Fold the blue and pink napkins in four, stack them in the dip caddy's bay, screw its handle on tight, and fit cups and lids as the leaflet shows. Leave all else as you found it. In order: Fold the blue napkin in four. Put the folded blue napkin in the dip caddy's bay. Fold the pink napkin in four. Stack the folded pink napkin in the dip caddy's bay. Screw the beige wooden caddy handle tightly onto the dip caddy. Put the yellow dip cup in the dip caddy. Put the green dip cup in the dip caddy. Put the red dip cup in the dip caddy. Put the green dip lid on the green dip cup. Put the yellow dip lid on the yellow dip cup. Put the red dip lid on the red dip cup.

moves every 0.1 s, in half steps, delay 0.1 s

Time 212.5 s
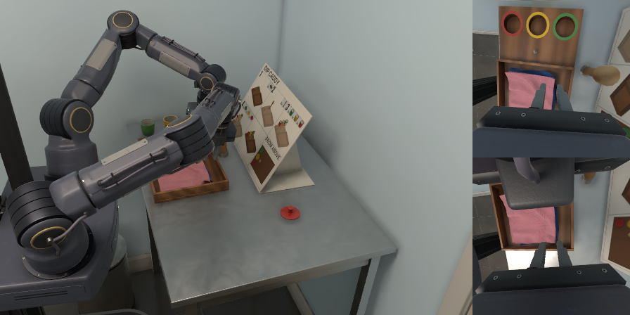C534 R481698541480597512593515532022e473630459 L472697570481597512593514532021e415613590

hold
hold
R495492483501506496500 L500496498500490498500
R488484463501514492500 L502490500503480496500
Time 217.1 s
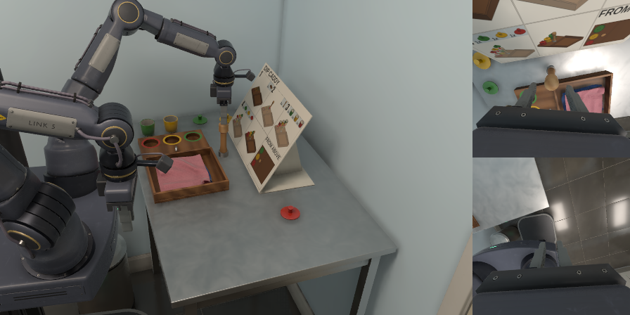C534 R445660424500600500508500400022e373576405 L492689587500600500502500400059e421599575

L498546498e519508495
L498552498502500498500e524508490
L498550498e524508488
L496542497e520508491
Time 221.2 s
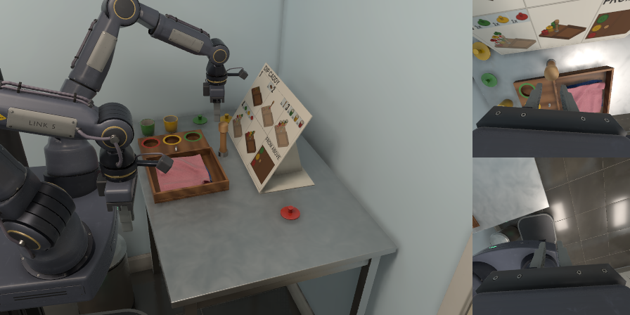C534 R445660424500600500508500400022e373576405 L487687587500600500503500400044e420592567

L522498502500512500500
L510498500
hold
hold
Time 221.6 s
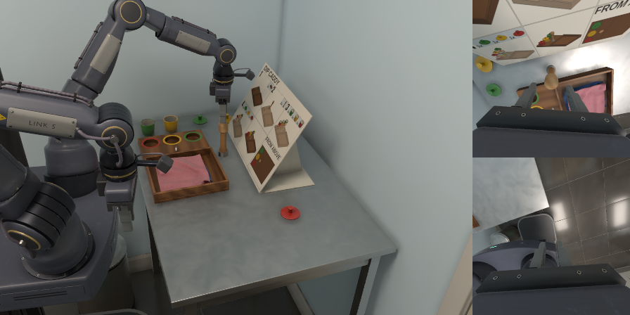C534 R445660424500600500508500400022e373576405 L492687588500600500496500400060e424594568

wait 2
L498508500
L498520500
L498538500
L498548500
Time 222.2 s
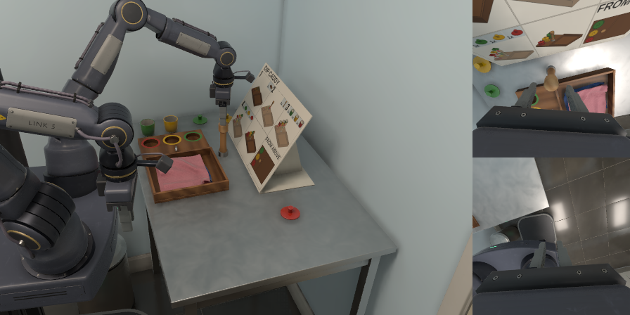C534 R445660424500600500508500400022e373576405 L492690588500600500496500400060e424595568

L498556498
L496554497502500500500
L496544499e512520510
L498528500
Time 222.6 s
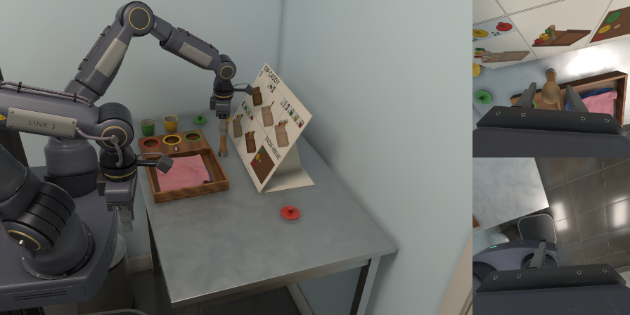C534 R445660424500600500508500400022e373576405 L491702587499600500496500400060e428599570

L498514500
hold
hold
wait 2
L500498500500500498460
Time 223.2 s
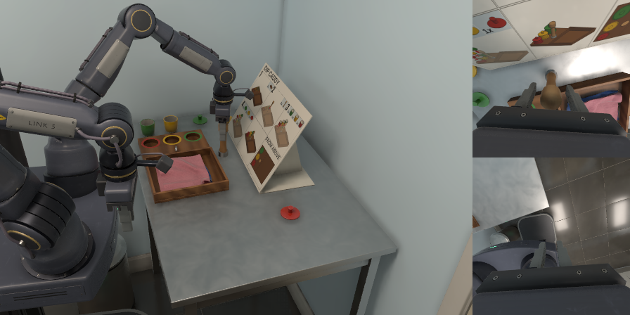C534 R445660424500600500508500400022e373576405 L491705588500600500496500400060e429601571

L500498500500500498460
L498498498500500500460
L498498498500500500460
L498498498500500500460
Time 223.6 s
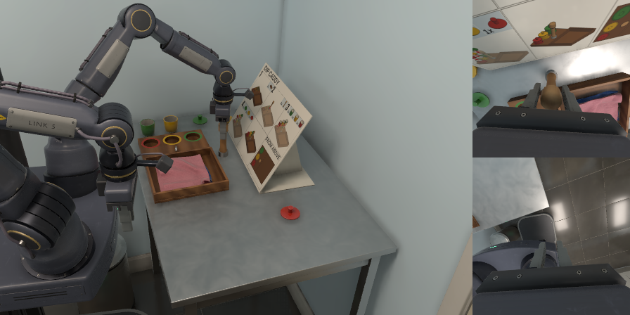C534 R445660424500600500508500400022e373576405 L491704587500600500496500400036e429601571

L498498500500500500490
L498496500500500500490
L498486500500500500490
L498472500
L498450498500498500500
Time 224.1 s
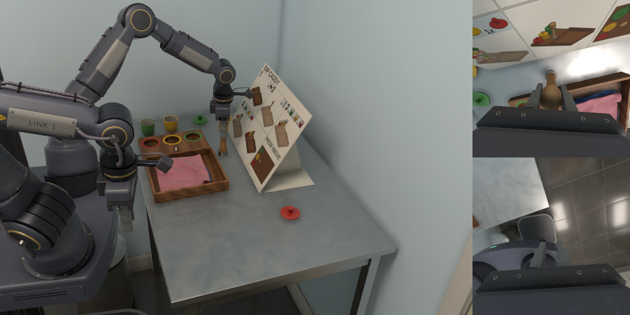C534 R445660424500600500508500400022e373576405 L491703588500600500496500400034e429601571

L496434497
L482428497500496500500
L462434496500492500500
L434454493500484500500
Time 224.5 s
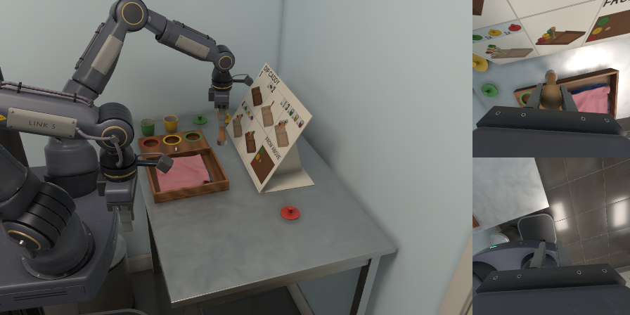C534 R445660424500600500508500400022e373576405 L489691587500600500498500400034e424595569

L410478493500480500500
L386498491500476500500
L376510489500474500500e419460488
L380518490500474502500e427468488
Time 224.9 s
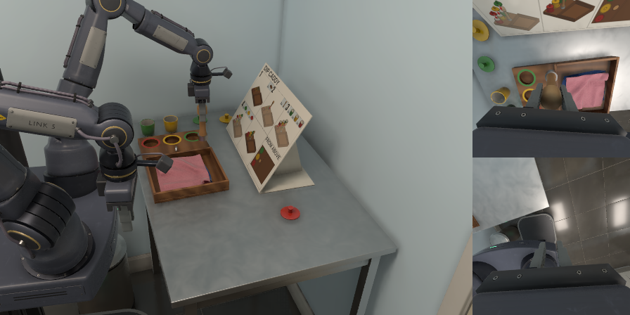C534 R445660424500600500508500400022e373576405 L470687586500600500513500401034e411586565

L400518491498478500500e446476481
L424518493498484500500e467482480
L452512494500490500500e482488485
L474506496
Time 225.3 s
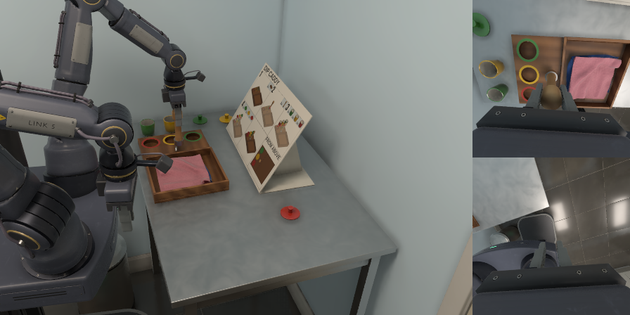C534 R445660424500600500508500400022e373576405 L451691584501600500527499404034e399580562

hold
hold
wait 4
L500500500
L500504500
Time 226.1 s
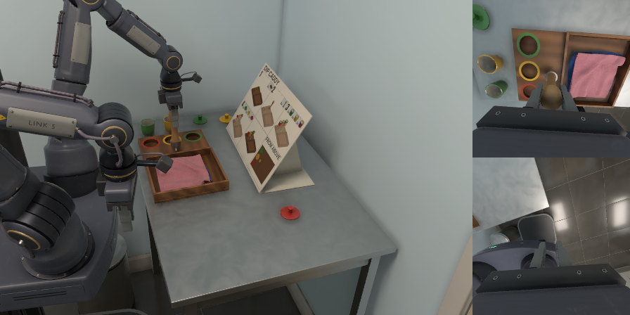C534 R445660424500600500508500400022e373576405 L450692584500600500528500404034e398579561

L502508498
L502510498
L500510498
L498510500
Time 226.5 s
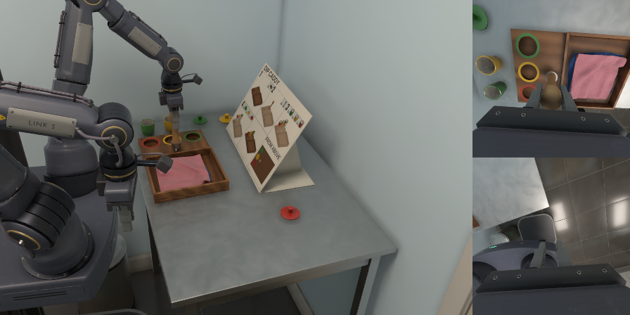C534 R445660424500600500508500400022e373576405 L450694584500600500528500404034e399580561

L498498500
hold
hold
L498498498
hold
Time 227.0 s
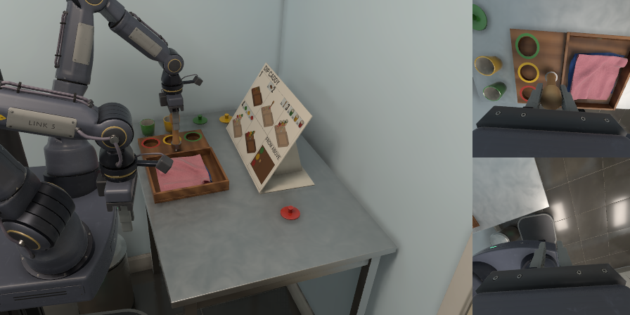C534 R445660424500600500508500400022e373576405 L450695584500600500528500404034e400580562

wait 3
L498500500
L498504500
L498506500
L498504498
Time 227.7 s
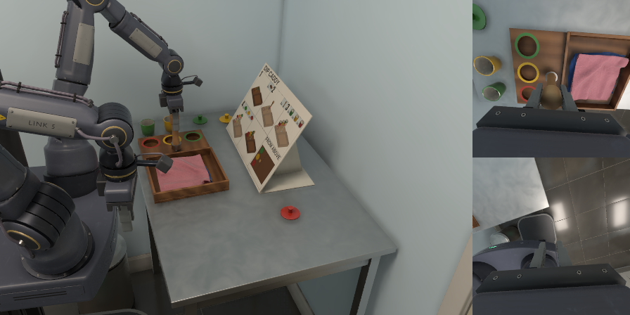C534 R445660424500600500508500400022e373576405 L450695584500600500528500404034e400581562

L498502498
L498504498
L498504500
L498504500
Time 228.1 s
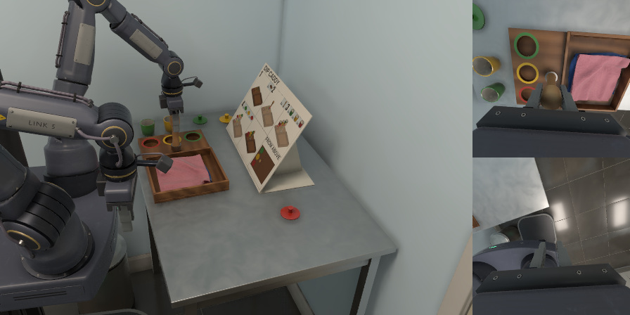C534 R445660424500600500508500400022e373576405 L450697584500600500528500404034e401581562

L500504500
L500504500
hold
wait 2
L500504498
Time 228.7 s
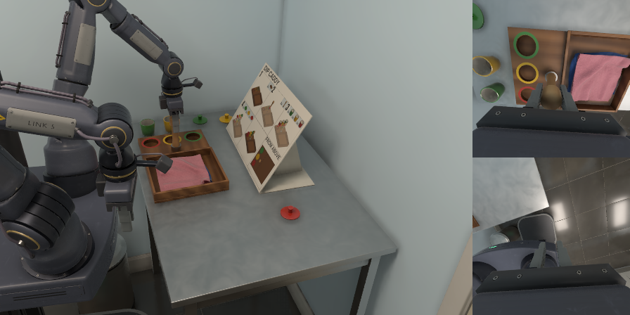C534 R445660424500600500508500400022e373576405 L450697584500600500528500404034e401581562

hold
L498502500
L498504502
L500504502
hold
L502504500
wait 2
L504502501
L502504498
L503504496
L501502496
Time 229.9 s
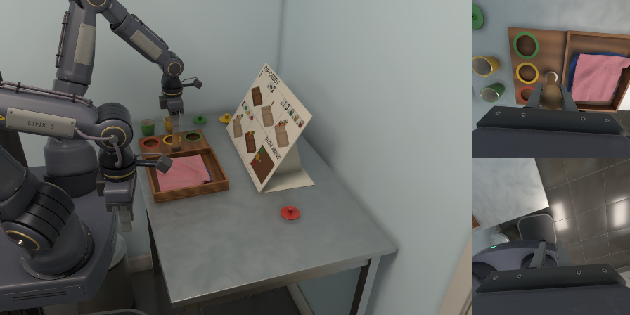C534 R445660424500600500508500400022e373576405 L450697584500600500528500404034e401581562

hold
L499504496
hold
L496504497
hold
L494504497
L494504499
L496504501
hold
L495504503
hold
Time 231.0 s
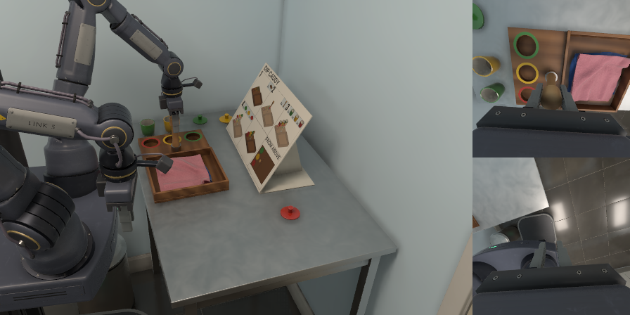C534 R445660424500600500508500400022e373576405 L450697584501600500528500404034e401581562

L497504506
L499504506
L501504506
hold
L503504505
hold
L505504505
L508504503
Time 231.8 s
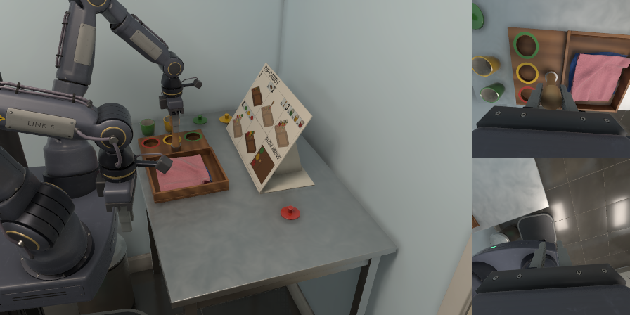C534 R445660424500600500508500400022e373576405 L450697584500600500528500404034e401581562

L506504501
hold
L504502499
L502502498
L498504498
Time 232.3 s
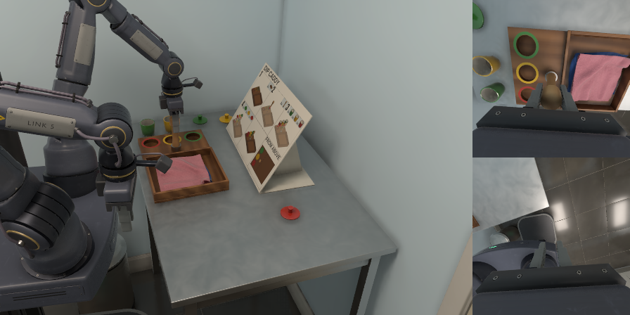C534 R445660424500600500508500400022e373576405 L450697584500600500528500404034e402581562

L496504497
hold
L494502497
L497504495
L495504495
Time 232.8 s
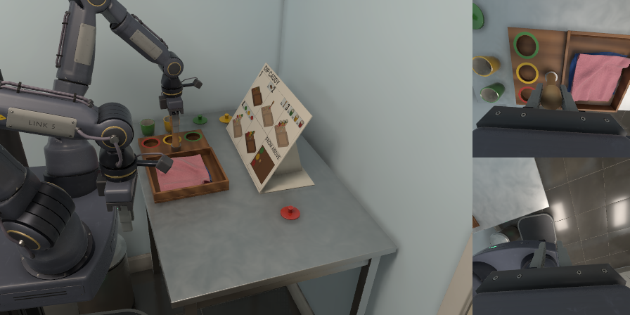C534 R445660424500600500508500400022e373576405 L450697584501600500528500404034e401581562

L493504495
L491504494
hold
L487504494
L485504493
L483504493
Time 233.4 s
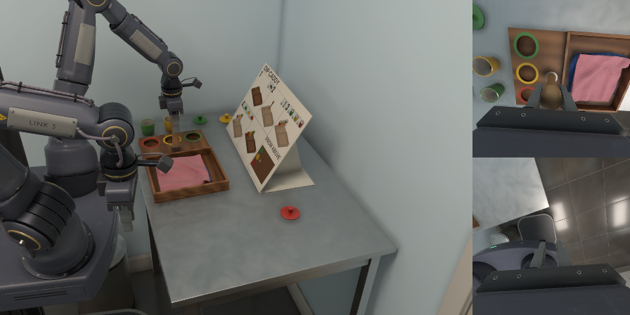C534 R445660424500600500508500400022e373576405 L450697584501600500528500404034e401581562

L487506496
L500496500500500500500
L500496500
hold
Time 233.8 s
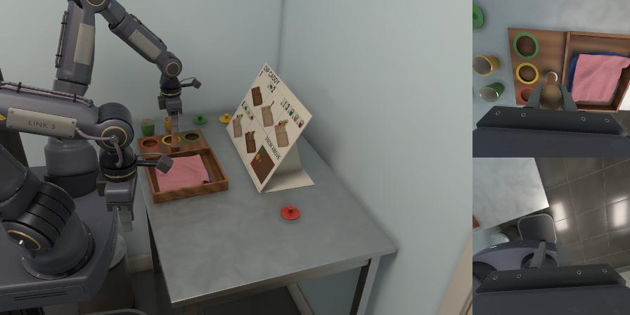C534 R445660424500600500508500400022e373576405 L449697584501600500528500404034e400581562

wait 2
L498498500
L498500500500500502500
L498502500500514502500
L498504500500552502500
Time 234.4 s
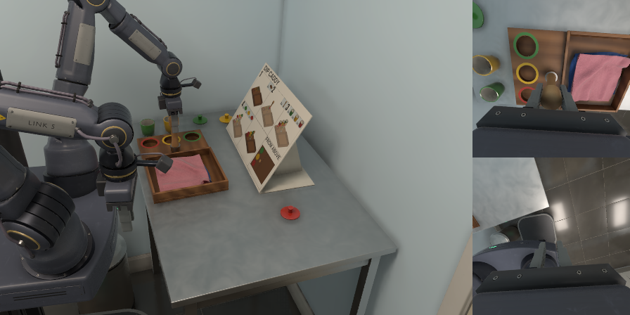C534 R445660424500600500508500400022e373576405 L449697584501600500528500404034e401581562

L498504500500584500500
L498502500502600500500
L498502500502602500500
L498502500502602500500
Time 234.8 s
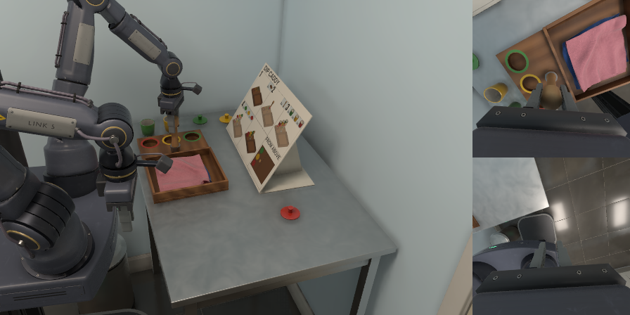C534 R445660424500600500508500400022e373576405 L449697584500600500471500404034e400581563

L500502500502602500500
L500500500502602500500
L500500500502602500500
L500500500502604500500
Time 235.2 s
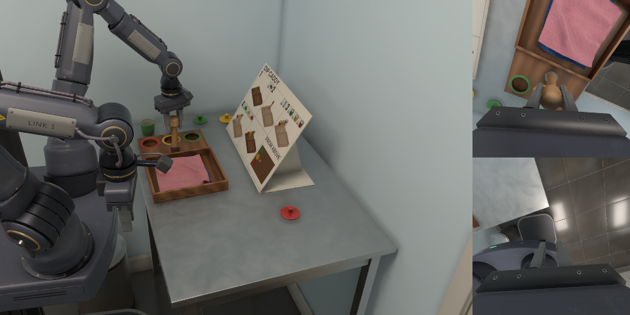C534 R445660424500600500508500400022e373576405 L449697584500600500416500446034e399582565

L500502500500604500500
L500502500500602500500
L500502500500604500500
L500500500500602500500
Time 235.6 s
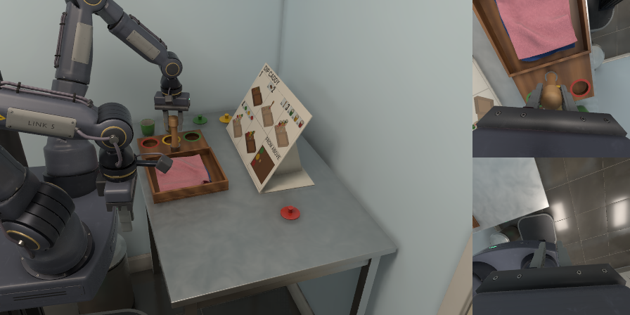C534 R445660424500600500508500400022e373576405 L449697584500600500401500515034e397583566

L500500500500602500500
L500502500500602500500
L500502500500602500500
L500502500500602500500
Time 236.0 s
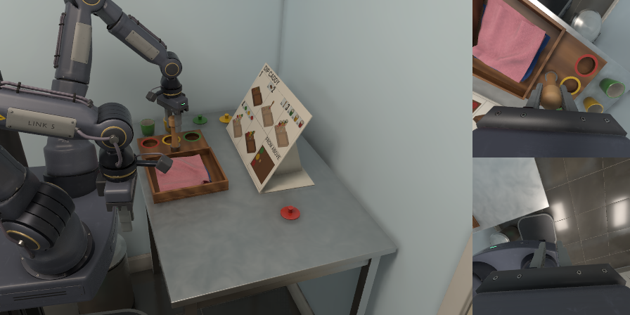C534 R445660424500600500508500400022e373576405 L449697584500600500436500577034e396583568

L500502500500604500500
L500500500500602500500
L500500500500602500500
L500502500500600500500
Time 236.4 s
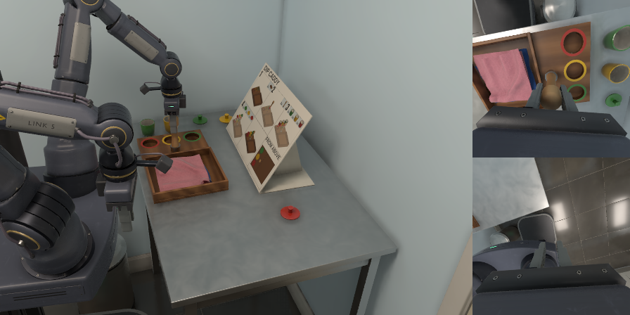C534 R445660424500600500508500400022e373576405 L449697584500600500502500600034e395584570

L500502500500604500500
L500502500500604500500
L500500500500602500500
L500500500500602500500
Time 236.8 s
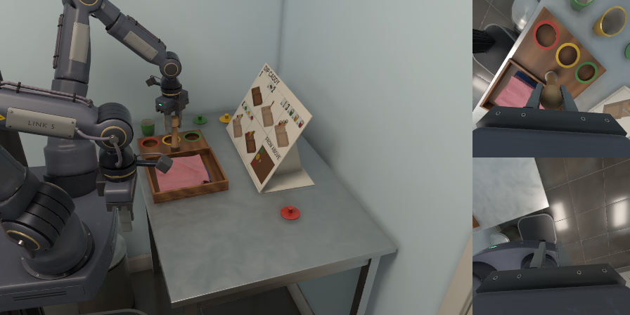C534 R445660424500600500508500400022e373576405 L449697584500600500568500574034e393585571

L500500500500602500500
L500502500500602500500
L500502500500602500500
L500500500500602500500
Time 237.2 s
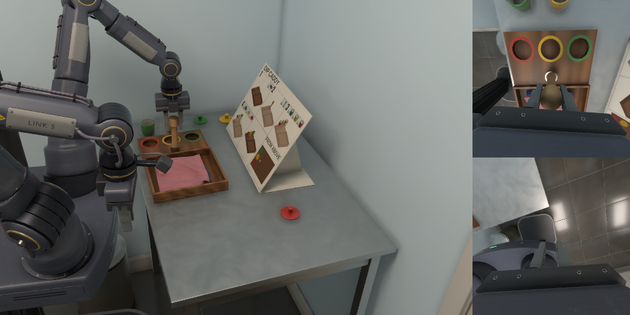C534 R445660424500600500508500400022e373576405 L449697584500600500599500511034e392587573

L500500500500602500500
L500502500500602500500
L500502500500602500500
L500500500500602500500
